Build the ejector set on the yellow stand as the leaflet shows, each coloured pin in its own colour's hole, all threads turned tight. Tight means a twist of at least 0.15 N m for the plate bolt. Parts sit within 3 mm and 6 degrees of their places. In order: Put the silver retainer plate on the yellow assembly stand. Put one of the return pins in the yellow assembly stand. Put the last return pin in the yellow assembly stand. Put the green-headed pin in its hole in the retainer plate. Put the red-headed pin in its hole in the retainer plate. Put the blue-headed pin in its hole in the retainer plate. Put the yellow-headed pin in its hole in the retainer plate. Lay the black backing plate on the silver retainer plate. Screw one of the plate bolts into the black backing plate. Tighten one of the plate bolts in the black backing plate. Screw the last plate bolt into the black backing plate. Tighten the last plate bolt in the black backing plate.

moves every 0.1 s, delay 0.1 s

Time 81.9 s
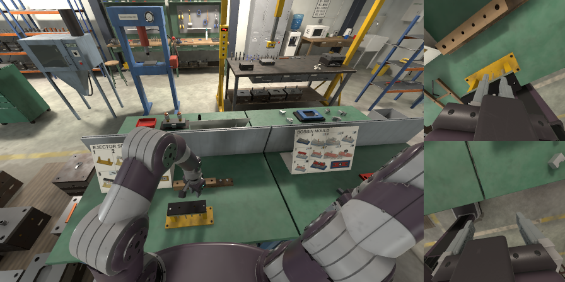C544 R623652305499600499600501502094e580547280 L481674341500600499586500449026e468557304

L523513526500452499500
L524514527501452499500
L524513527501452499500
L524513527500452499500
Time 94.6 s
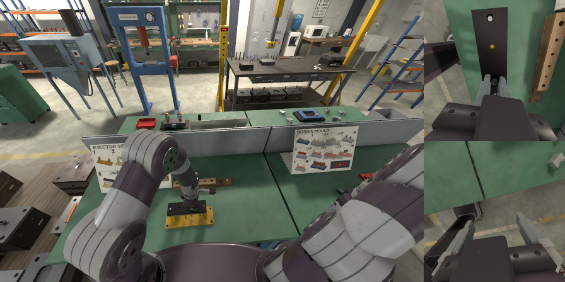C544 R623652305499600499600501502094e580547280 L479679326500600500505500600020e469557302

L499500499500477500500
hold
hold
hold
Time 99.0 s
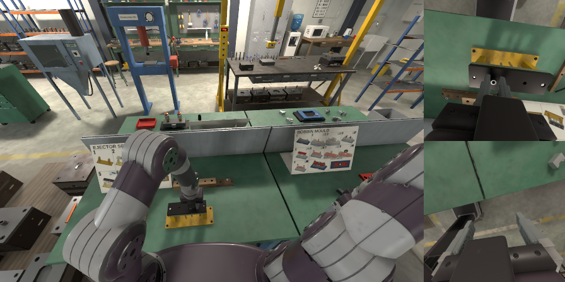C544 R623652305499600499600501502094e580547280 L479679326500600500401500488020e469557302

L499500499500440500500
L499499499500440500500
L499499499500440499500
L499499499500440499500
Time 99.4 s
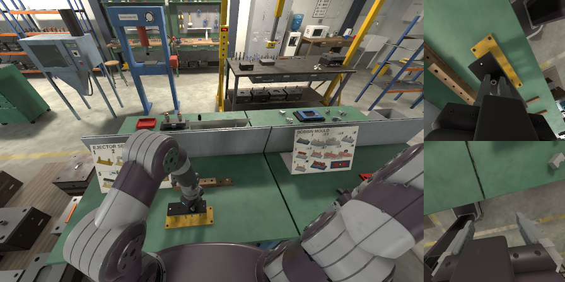C544 R623652305499600499600501502094e580547280 L479679326500600500444500417020e470557302

L499500499499440499500
L499499499499440500500
L499499500500441500500
L499499499500440499500
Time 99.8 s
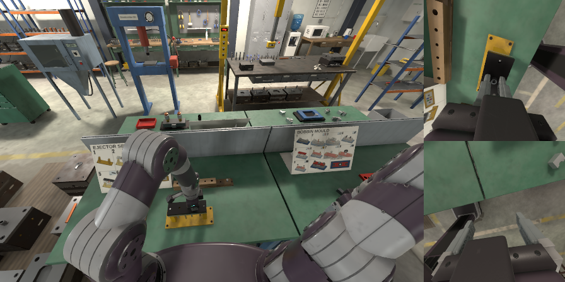C544 R623652305499600499600501502094e580547280 L479679326500600500528500404020e470557302

L499500499500440499500
L499499499499440499500
L499499500499440499500
L499499499500441500500
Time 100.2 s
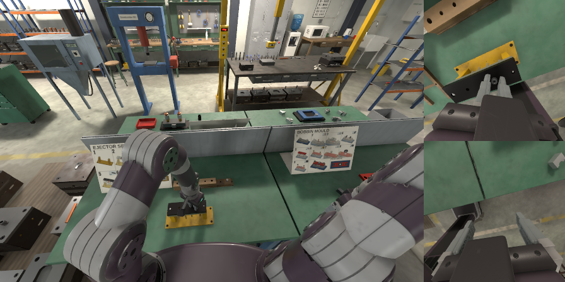C544 R623652305499600499600501502094e580547280 L479679326500600500592500460020e469557302

L499500499500441500500
L499500499500440499500
L499500499500440499500
L498499499500440499500
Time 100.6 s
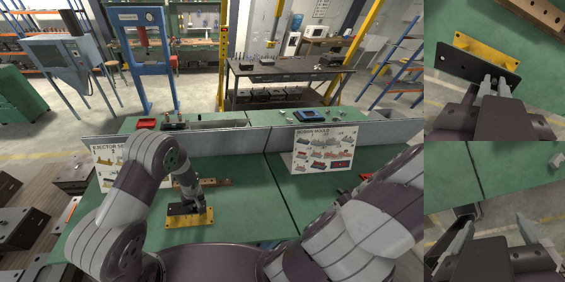C544 R623652305499600499600501502094e580547280 L479679326500600500589500545020e469557302

L499499499500441499500
L499499499499440499500
L499499499499441500500
L499499499500440500500
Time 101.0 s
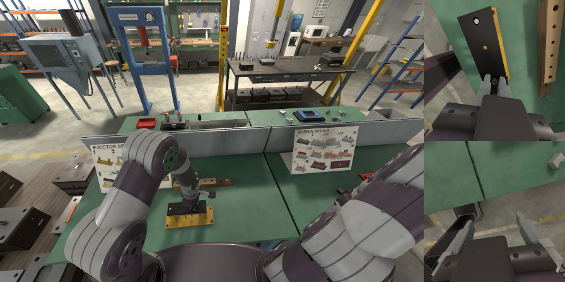C544 R623652305499600499600501502094e580547280 L479679326500600500524500597020e469557302

L499500499500444500500
L499500499500464499500
hold
hold
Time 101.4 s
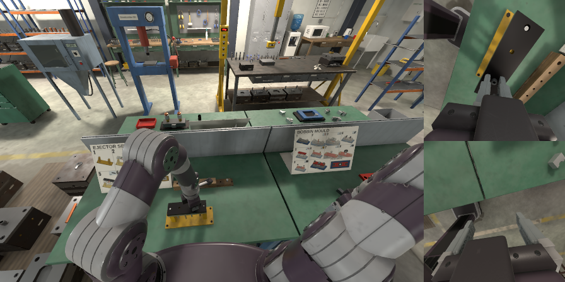C544 R623652305499600499600501502094e580547280 L479679326500600500460500592020e469557302

hold
L499499499500500500480
hold
hold
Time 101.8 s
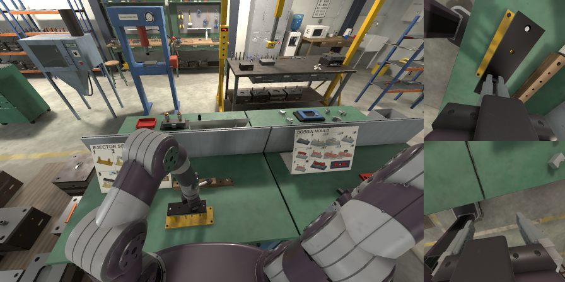C544 R623652305499600499600501502094e580547280 L479679326500600500460500592012e469557302

hold
L499499499500513500500
L499499499501536500500
L499499499501553500500
L499499499500558501500
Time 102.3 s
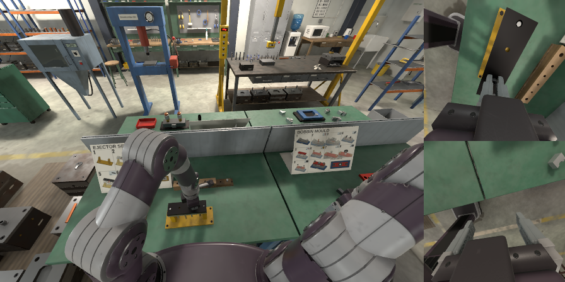C544 R623652305499600499600501502094e580547280 L479679326500600500483500599012e469557302

L499499499500559501500
L499499498500559500500
L499499498500559500500
L499499498500559500500
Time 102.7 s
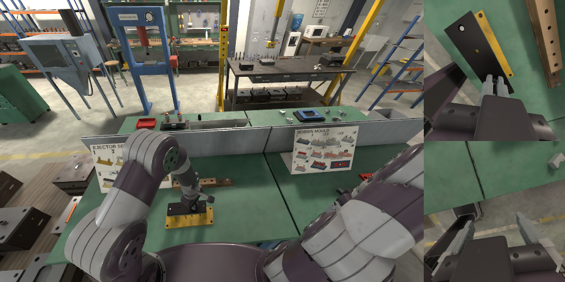C544 R623652305499600499600501502094e580547280 L479679326500600500564500577012e469557302

L499499498500560500500
L498499498500559501500
L498499497501559501500
L498499497500559501500
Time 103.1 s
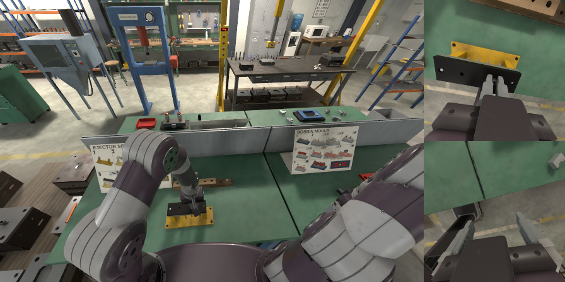C544 R623652305499600499600501502094e580547280 L479679326500600500600500501012e469557302

L498499498500560501500
L497499498500559501500
L497499498500559501500
L497499498500560501500
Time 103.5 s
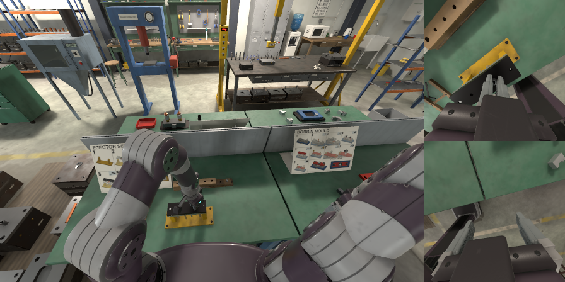C544 R623652305499600499600501502094e580547280 L479679326501600500566500425012e469557302

L497499498500559501500
L497499498501559501500
L497499499501559501500
L497500499501560501500
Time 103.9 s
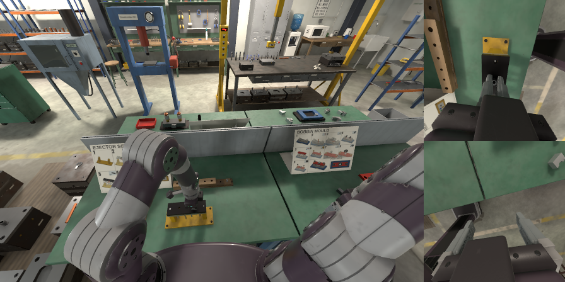C544 R623652305499600499600501502094e580547280 L479679326501600500486500401012e469557302

L497500499501559501500
L497500499501559501500
L497500499500560501500
L497500500500560501500
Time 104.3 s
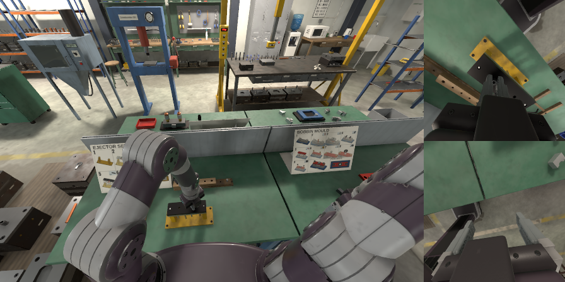C544 R623652305499600499600501502094e580547280 L479679326500600500415500447012e469557302

L497499500500547501500
L498499500501524500500
hold
hold
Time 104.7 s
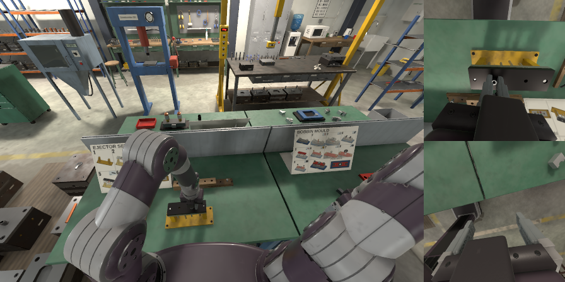C544 R623652305499600499600501502094e580547280 L479679326500600500400500509012e469557302

hold
L498499500500499500510
L498499500500499500508
hold
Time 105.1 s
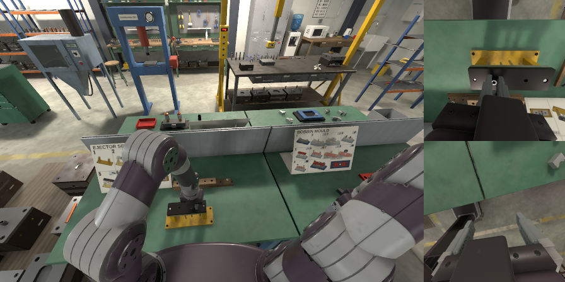C544 R623652305499600499600501502094e580547280 L479679326500600500400500509022e469557302

hold
L499500499500487500500
L499500499500464500500
L499499499500447500500
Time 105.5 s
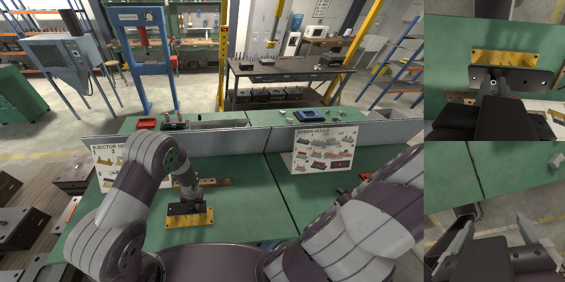C544 R623652305499600499600501502094e580547280 L479679326500600500400500495020e469557302

L499499499500441500500
L499499499500439499500
L499499499500440499500
L499499500499441500500
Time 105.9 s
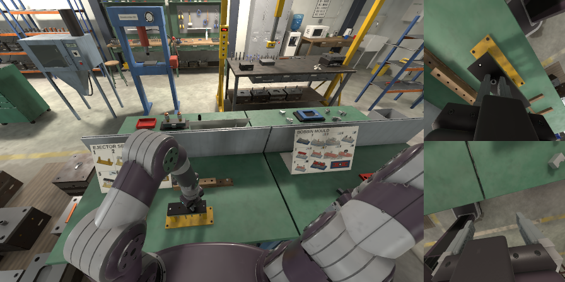C544 R623652305499600499600501502094e580547280 L479679326500600500438500421020e469557302

L499500500499440500500
L499500499500439500500
L499499498500441499500
L499499499500440499500
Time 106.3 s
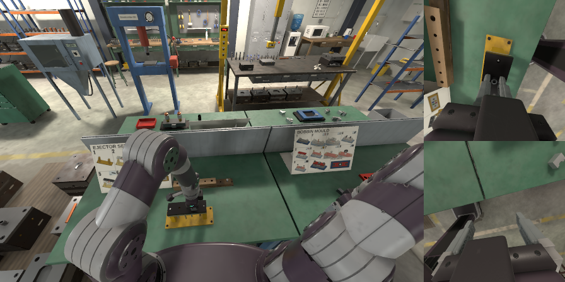C544 R623652305499600499600501502094e580547280 L479679326500600500520500402020e470557302

L499499499500440499500
L499499499499441500500
L499499499499441499500
L499500499500441499500
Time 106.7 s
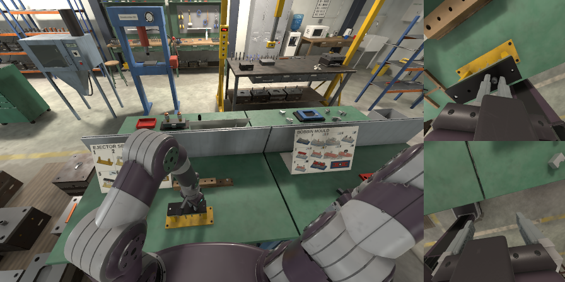C544 R623652305499600499600501502094e580547280 L479679326500600500588500453020e470557302

L499500499500440500500
L499499499500441500500
L499499499500440499500
L499499499500440499500
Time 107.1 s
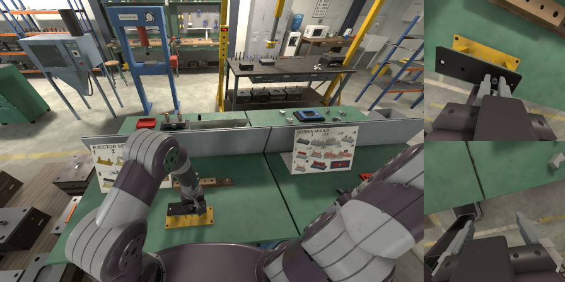C544 R623652305499600499600501502094e580547280 L479679326500600500593500537020e470557302

L499500499500441499500
L499500499500440499500
L499499499500440499500
L499499499500441499500
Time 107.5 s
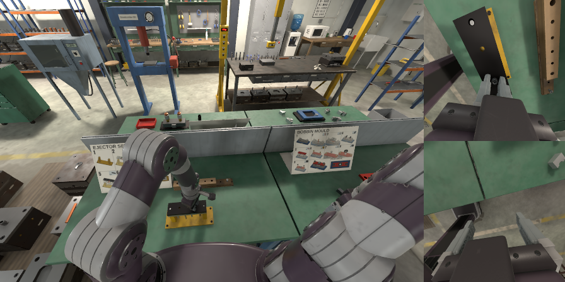C544 R623652305499600499600501502094e580547280 L479679326500600500531500595020e470557302

L499499499500441500500
L498499499500453500500
L499499500500476500500
hold
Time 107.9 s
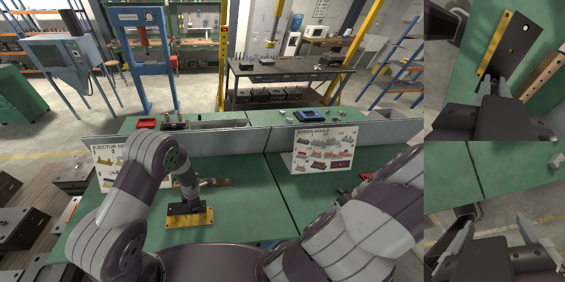C544 R623652305499600499600501502094e580547280 L478679326500600500459500591020e470557302

L499500499
L499500499500500499500
hold
hold
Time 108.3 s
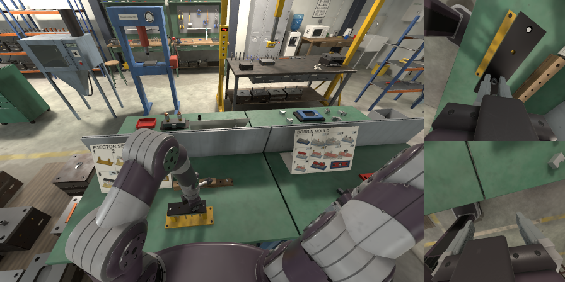C544 R623652305499600499600501502094e580547280 L479679326500600500457500590020e470557302

hold
L499499499500500500480
hold
hold
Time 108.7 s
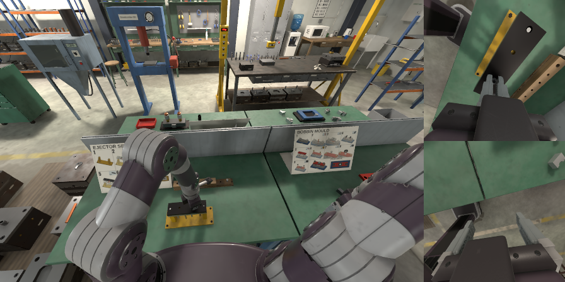C544 R623652305499600499600501502094e580547280 L479679326500600500457500590011e469557302

hold
L499500499500513500500
L499500499500536500500
L499500499500553500500
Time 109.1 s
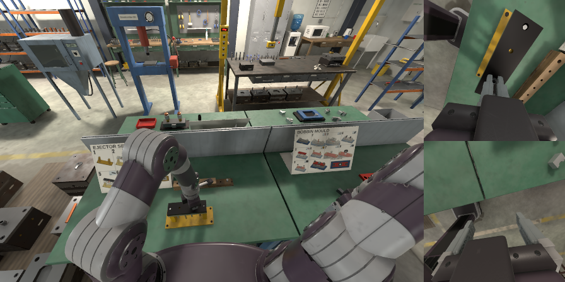C544 R623652305499600499600501502094e580547280 L479679326500600500470500595011e470557302

L499500499501559501500
L499500499501559501500
L499500498500559500500
L499500498500559500500
